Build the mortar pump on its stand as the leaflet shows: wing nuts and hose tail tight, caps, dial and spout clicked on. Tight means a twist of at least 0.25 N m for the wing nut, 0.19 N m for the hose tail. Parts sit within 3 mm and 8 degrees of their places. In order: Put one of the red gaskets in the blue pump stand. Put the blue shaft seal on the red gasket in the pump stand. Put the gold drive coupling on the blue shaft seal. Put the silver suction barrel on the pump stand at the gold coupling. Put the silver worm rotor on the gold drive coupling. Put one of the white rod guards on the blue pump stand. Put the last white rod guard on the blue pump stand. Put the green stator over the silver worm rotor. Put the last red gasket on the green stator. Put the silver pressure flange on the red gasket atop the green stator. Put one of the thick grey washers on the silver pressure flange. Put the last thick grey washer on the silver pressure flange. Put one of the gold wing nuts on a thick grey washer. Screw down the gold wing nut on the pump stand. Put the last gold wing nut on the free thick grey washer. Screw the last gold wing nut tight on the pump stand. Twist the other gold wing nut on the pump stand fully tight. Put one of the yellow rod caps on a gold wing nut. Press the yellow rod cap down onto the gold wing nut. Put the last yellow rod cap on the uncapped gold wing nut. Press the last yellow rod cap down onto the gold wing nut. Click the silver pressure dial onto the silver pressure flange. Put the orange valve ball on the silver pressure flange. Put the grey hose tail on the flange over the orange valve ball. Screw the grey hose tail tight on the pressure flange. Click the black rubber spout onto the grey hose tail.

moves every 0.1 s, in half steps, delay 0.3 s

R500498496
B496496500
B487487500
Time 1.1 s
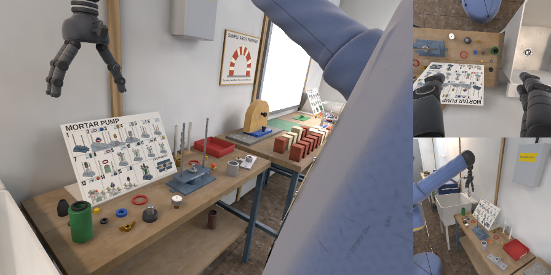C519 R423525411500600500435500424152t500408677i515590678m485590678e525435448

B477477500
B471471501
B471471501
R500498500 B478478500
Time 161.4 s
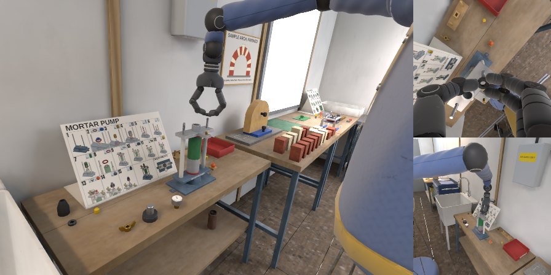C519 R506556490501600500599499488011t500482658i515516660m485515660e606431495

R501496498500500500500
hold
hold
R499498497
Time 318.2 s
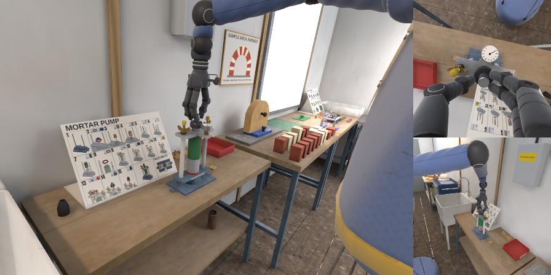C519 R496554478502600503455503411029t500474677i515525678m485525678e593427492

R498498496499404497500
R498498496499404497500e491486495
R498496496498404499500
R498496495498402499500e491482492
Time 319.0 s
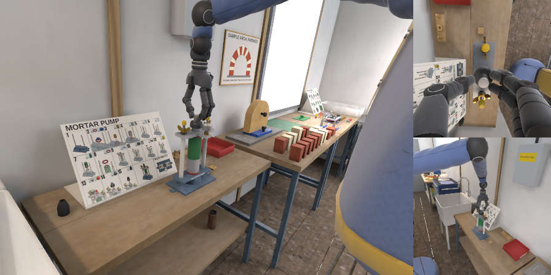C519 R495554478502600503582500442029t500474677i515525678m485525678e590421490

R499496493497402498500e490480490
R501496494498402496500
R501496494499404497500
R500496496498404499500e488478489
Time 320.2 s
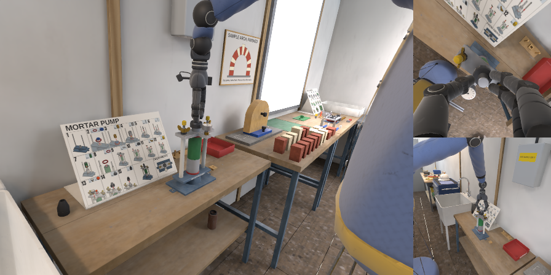C519 R495554477502600502499498600029t500474677i515525678m485525678e582404481

R499498497
hold
hold
Rt500504500i500497500m500497500
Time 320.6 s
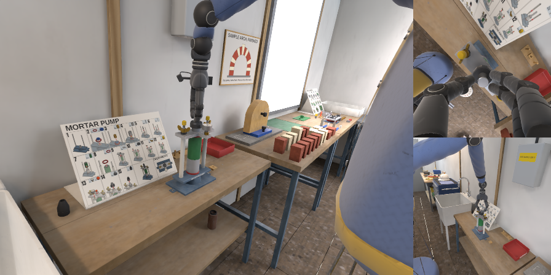C519 R495554477502600502489498599029t500474677i515525678m485525678e582403481

Rt500506500i500490500m500490500
Rt500506500i500495500m500495500
Rt500506500i500495500m500495500
Rt500504498i500497499m500497499
Rt500513495i500491497m500490497
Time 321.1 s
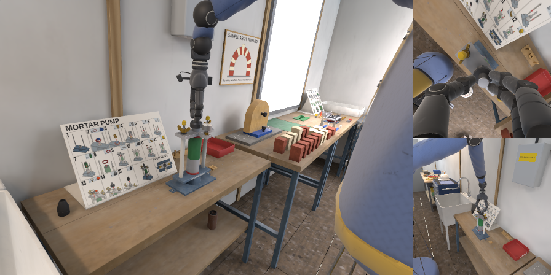C519 R495554477502600502489498599022t500477677i515521678m485521678e582403481

R501496498500504500500t500520491i500485494m500485494
R499496497502536501500t500520491m500485494e508526514
R499496497502576501500t500519492
R498496499502596501500t500517492m500487495
R498496499503600502500t500517493i500488496
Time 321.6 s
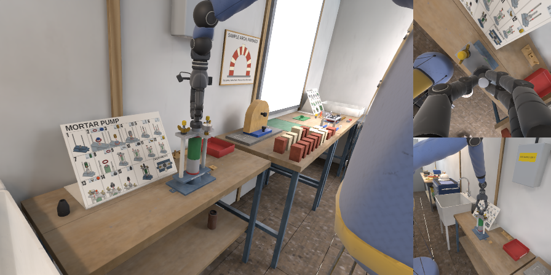C519 R495554476502600502490498599012t500482676i515516677m485516678e582403481

R498496499503600502500t500516493i500489496m500488496e512528516
R498496499502598504500
R500496500502600504500m500489496
R500496500503600502500t500515494e508530514
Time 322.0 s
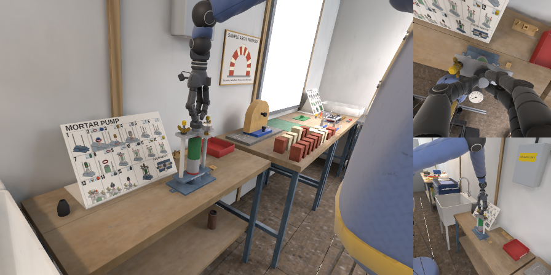C519 R495554477502600503552497585011t500482676i515515677m485516677e585410485

R500496500502600501500
R500496500502598501500i500490496e507526511
R502496501502598504500t500515494m500490496
R502496501503600502500t500514494e510526510
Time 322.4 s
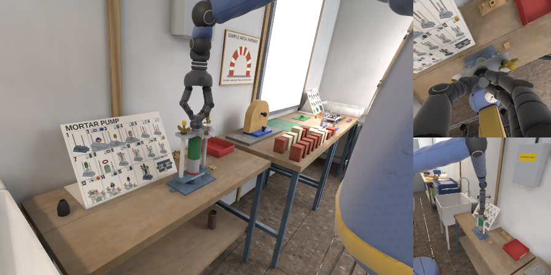C519 R495554477502600503596497527011t500482676i515515677m485516677e588416488

R503496499503598502500
R503496499503598502500e507524508
R503496499503598502500
R503496499503600502500
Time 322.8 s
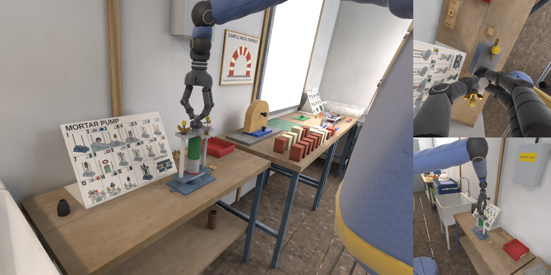C519 R495554478502600502589499455011t500482676i515515677m485516677e590421490

R504496498502596504500e509524508
R504496498501594503500
R504496498502596501500e508518507
R502496497503594502500
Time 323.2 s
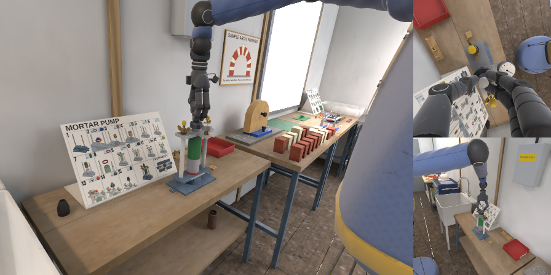C519 R495555478502600503535502406011t500482676i515515677m485516677e592427492

R502496497503594502500
R502496497502594501500e502522505
R502496497502594501500
R500496496503594502500e504518505
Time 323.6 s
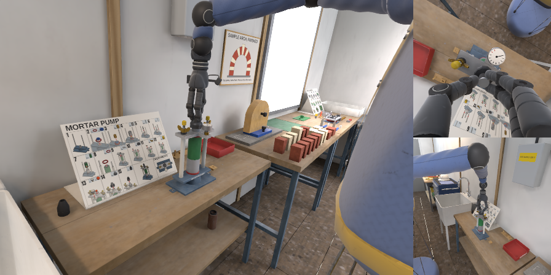C519 R496555478502600503465503407011t500482676i515515677m485517677e593430493

R500496496503594502500
R500496496503596502500e502518504
R500496496502596501500
R500496496501594503500e502518504
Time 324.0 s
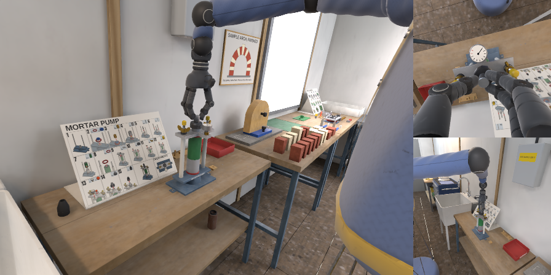C519 R496555477502600502412503453011t500482676i515515677m485517677e595435494

R500496496502594504500
R498496495503596502500
R498496496502596501500e495518502
R498496496502576501500t500515494m500488496
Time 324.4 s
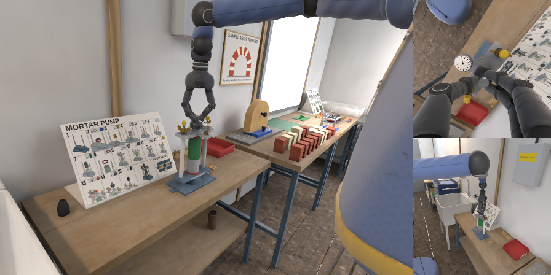C519 R496555477502600502403501522011t500482676i515515677m485517677e595438495

R499496497502540501500
hold
hold
Rt500512495i500492497m500491496
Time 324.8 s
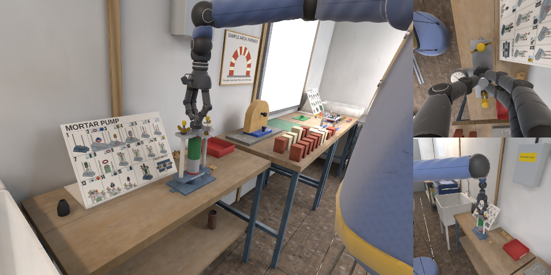C519 R496555477502600502437499578011t500482676i515515677m485516677e595441495

Rt500505498i500497499m500497499
Rt500499500i500501500m500501500
Rt500498500i500502500m500502500
Rt500497500i500503500m500503500
Rt500497500i500504500m500504500
Rt500494500i500507500m500506500
Rt500496500m500505500
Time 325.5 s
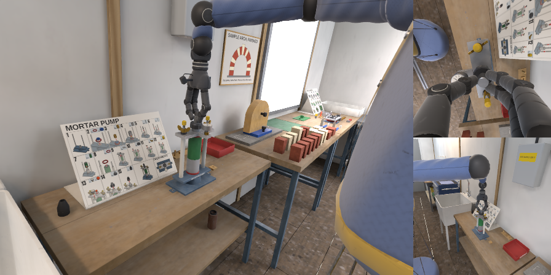C519 R496555477502600503441499581015t500480677i515517678m485518678e595442495

hold
hold
R502496497500496500500
R502496497500464500500
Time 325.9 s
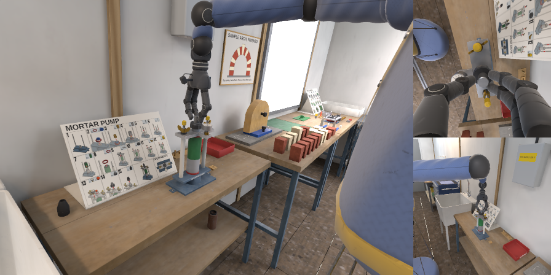C519 R496555477502600503441499581026t500474677i515523678m485523678e595442495

R501498498499428497500e497490498
R501498498499410497500
R501496498499408497500e501486498
R501496498498406499500
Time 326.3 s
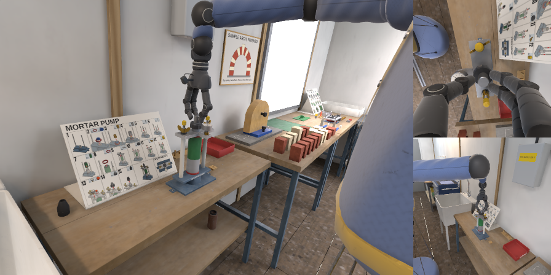C519 R496555477502600503432499574028t500474677i515525678m485524678e596441495

R501496498498408496500e501484498
R503496499498406496500
R498496499499408497500
R498496499498408499500e499488497
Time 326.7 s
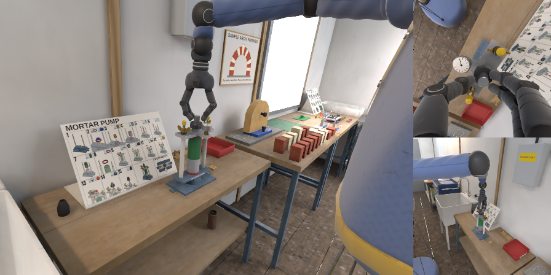C519 R496555477502600503401501514028t500474677i515525678m485524678e595438495

R500498500498404499500
R500496500499404497500e491484495
R498496499499404497500
R497496498499404497500e491484495
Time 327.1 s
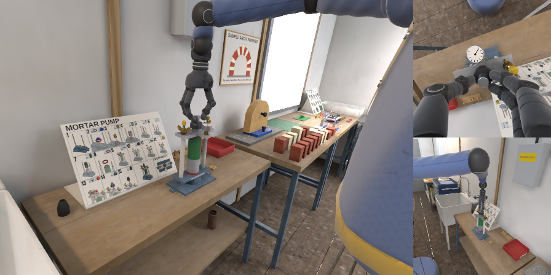C519 R496555478502600502416503446028t500474677i515525678m485524678e594434494

R499498497499402497500
R498496496498402499500e492482493
R499496497498404499500
R498496496499402497500
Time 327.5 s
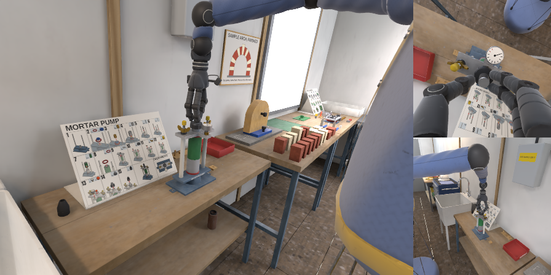C519 R496555478502600502464503407028t500474677i515525678m485524678e593430493

R498496496499402497500e488482493
R498498495499404497500
R498496495499402497500e491480492
R498496495497402498500
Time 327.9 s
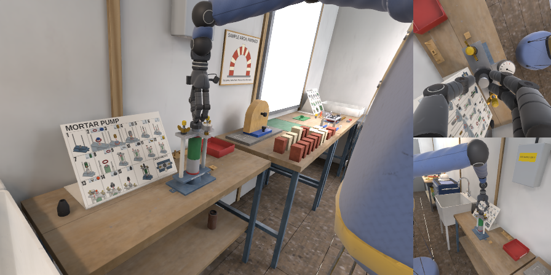C519 R495555478502600503545502411028t500474677i515525678m485524678e591426491

R498496495497402498500e491480492
R500498496499404497500
R500496496499402497500
R501498494498402499500e492480491
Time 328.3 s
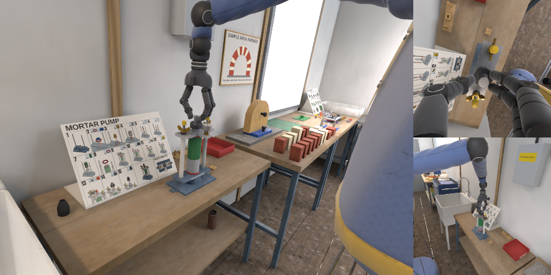C519 R495555478502600503594499465028t500474677i515525678m485524678e589421489

R501496494498402499500
R503496495499404497500
R503498495498402496500e488480489
R500496496497404498500
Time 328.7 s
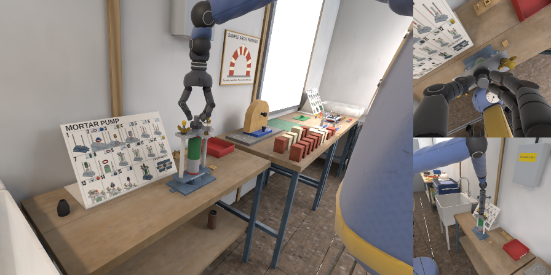C519 R494555477502600503593497537028t500474677i515525678m485524678e587415487

R502496497498402499500
R503496495498404499500e487474486
R502496497499434497500
R500496496501472498500
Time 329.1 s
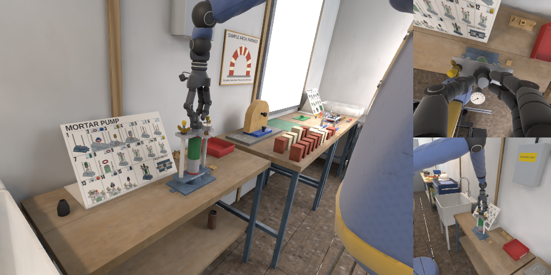C519 R495555477502600502544497590028t500474677i515525678m485524678e585410484

R501498498500494500500
hold
Rt500502500i500499500m500499500
R500496496t500505500i500491500m500491500
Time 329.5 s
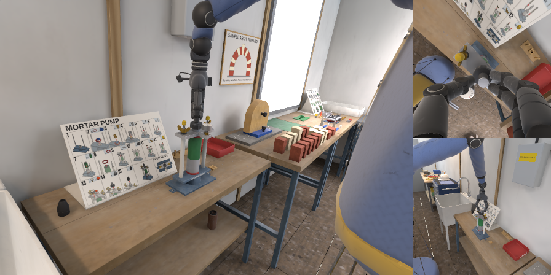C519 R495555476502600503497497600028t500474677i515525678m485524678e582405482

hold
Rt500505500i500496500m500495500
Rt500505500i500497500m500497500
Rt500501500i500499500m500499500
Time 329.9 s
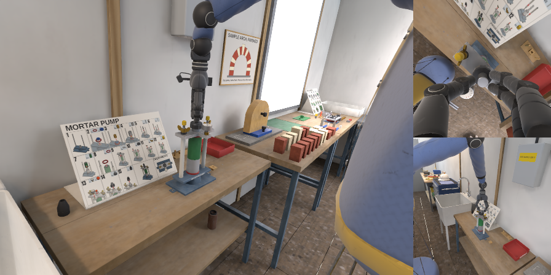C519 R495555477502600502497498600024t500476677i515522678m485522678e583405482

Rt500509496i500492497m500492497
Rt500517492i500486494m500485494
Rt500518492i500485494m500485494
R499496497502530501500t500518492m500485494e512530516
R499496497502572501500
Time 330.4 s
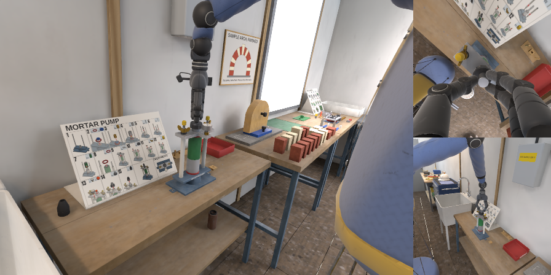C519 R495555477502600503497498600013t500481676i515516677m485516678e583405482

R498496499501594503500
R498496499502596504500
R498496499503598502500e508530514
R498496499503596502500
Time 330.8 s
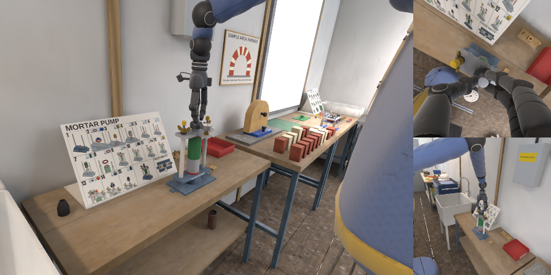C519 R495555477502600502530497595011t500482676i515515677m485515677e585410484

R498496499503596502500
R499496502501596503500e509528512
R499496502502596504500t500517493i500488496m500487495
R500496500503596502500
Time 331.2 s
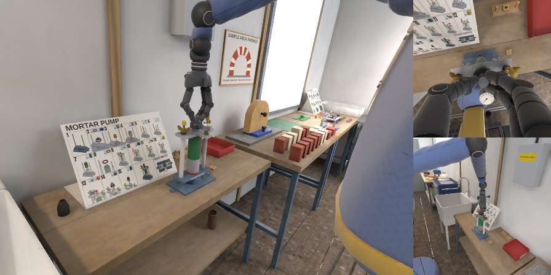C519 R495555477502600503586497551011t500482676i515515677m485515677e587416487

R500496500503598502500e508524509
R502496501502594504500t500516493
R502496501503594502500
R502496501502596501500i500489496m500488496e507524508
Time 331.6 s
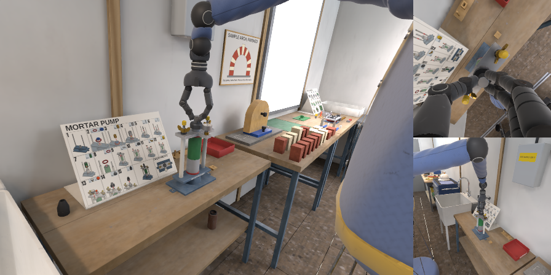C519 R495555477502600502598498480011t500482676i515515677m485515677e589421490

R502496501503596502500t500515494
R503496499503596502500i500490496
R503496499502596504500e509522508
R503496499502596504500t500514494m500489496
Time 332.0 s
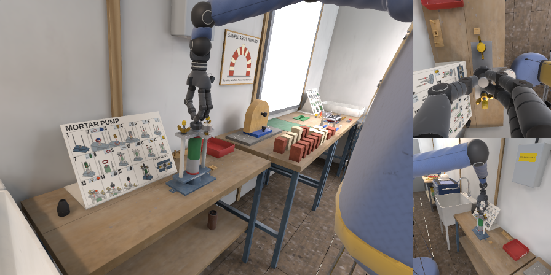C519 R495555478502600502568500426011t500482676i515515678m485515677e591426491

R504496498503596502500
R504496498503596502500t500513495i500490496e502520504
R504498498503596502500
R504498498502598501500m500489496
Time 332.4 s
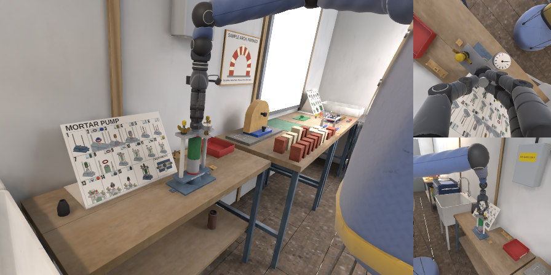C519 R495555478502600502492502400011t500482676i515515678m485516678e593431493

R502498497502598501500i500491496e500520504
R503498495502596501500
R503498495503594502500
R503496495503596502500e501518503
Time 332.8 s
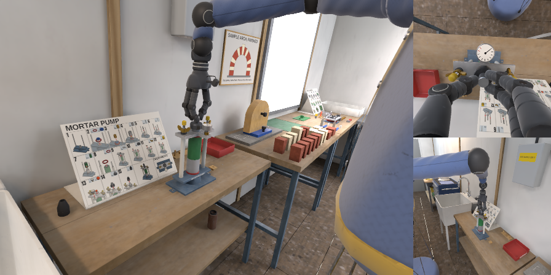C519 R496555478502600502428503431011t500482676i515515677m485516678e595435494

R500498496502596501500
R500498496502596501500e496520502
R500496496502596501500
R498498495503596502500e502516504
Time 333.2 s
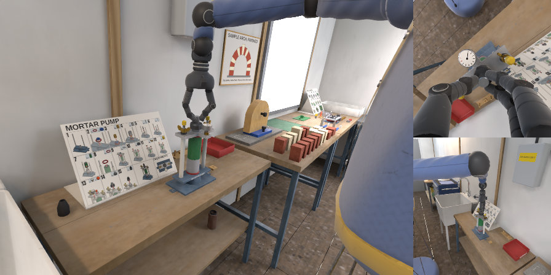C519 R496555477502600503400502496011t500482676i515516677m485516678e596438495

R498498495503590502500
R499496497502556501500
R499496497500520500500
hold
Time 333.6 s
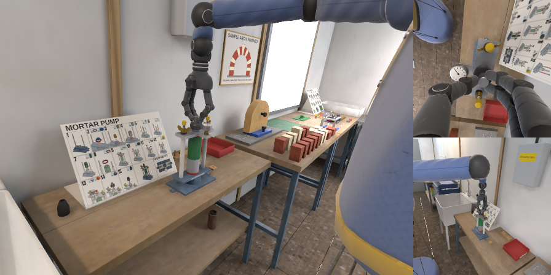C519 R496555477502600503422500563011t500482676i515515677m485516678e596442495

hold
Rt500508496i500494498m500493497
Rt500503499i500498499m500498499
Rt500499500i500501500m500501500
Rt500498500i500502500m500502500
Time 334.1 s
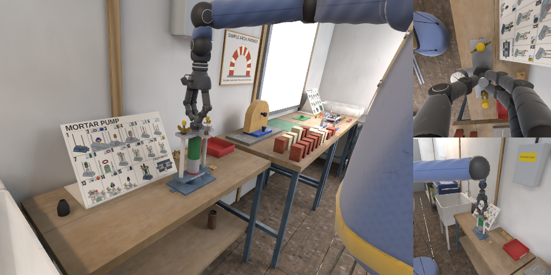C519 R496555477502600503434500575012t500481676i515516677m485516678e595443496

Rt500497500i500503500m500503500
Rt500496500i500504500m500504500
Rt500495500i500507500m500507500
hold
Ri500504501
hold
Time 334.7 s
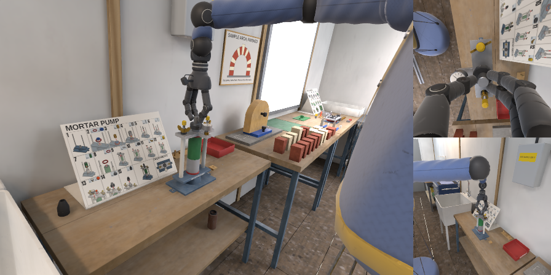C519 R496555477502600503434500575021t500477676i515520677m485520678e595443496

R502498497500494500500
R502498497500460500500e503494499
R501496498498424499500
R501494498498408499500e499486497
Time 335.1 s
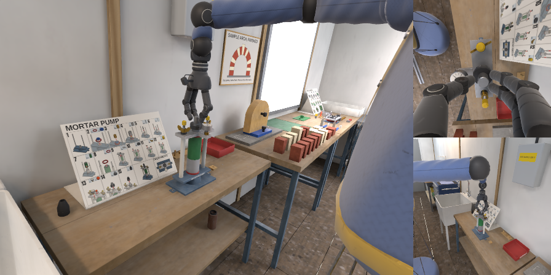C519 R496555477502600503433500575029t500474676i515525678m485525678e595443496

R503498499499404497500
R501498498499404497500
R501496498498406496500e497488498
R500496500498406496500
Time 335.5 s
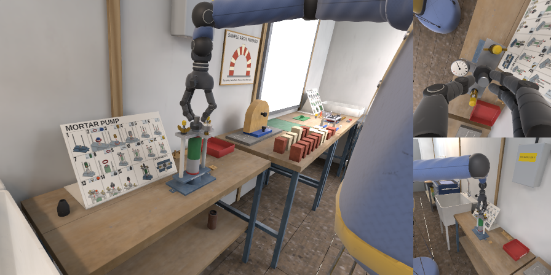C519 R496555477502600503404501528029t500474676i515525678m485525678e596440495

R498496499498404499500e499486497
R500498500498406499500
R500496500499406497500e498482496
R499498497499404497500
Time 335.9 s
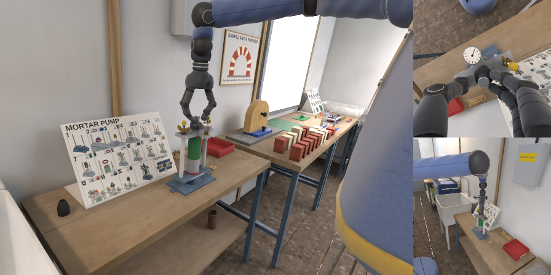C519 R496555478502600502410503458029t500474676i515525678m485525678e595437495

R498496496499404497500
R498496499499406497500e493486496
R498496499498406499500
R498496496498406499500e496482495
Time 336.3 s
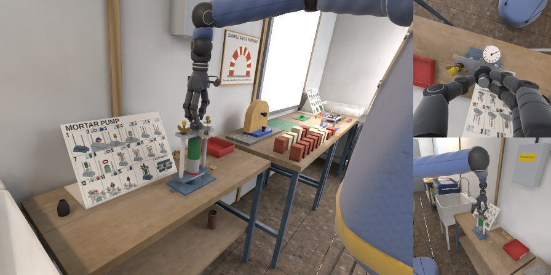C519 R496556478502600503461503408029t500474676i515525678m485525678e594433494

R498496496499406497500
R498496496499404497500
R498498495499404497500e491488495
R500498496498406499500e492482493
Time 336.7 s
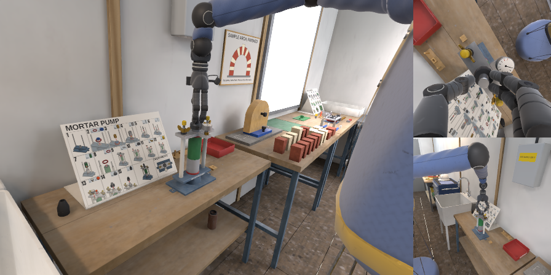C519 R495555478502600503530502405029t500474676i515525678m485525678e593429493

R498496495498418499500
R500496496498452499500
R499496497
hold
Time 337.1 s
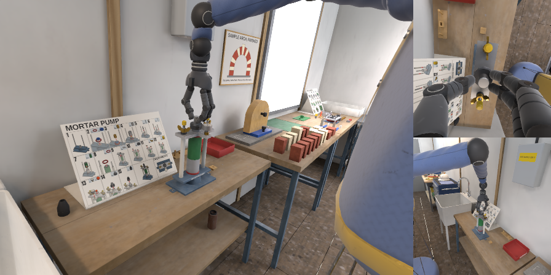C519 R495555478502600503585500447029t500474676i515525678m485525678e591425491

hold
R500498496t500505500i500495500m500495500
R500502496
R499506497t500505500i500494500m500495500
Rt500505500i500494500m500495500
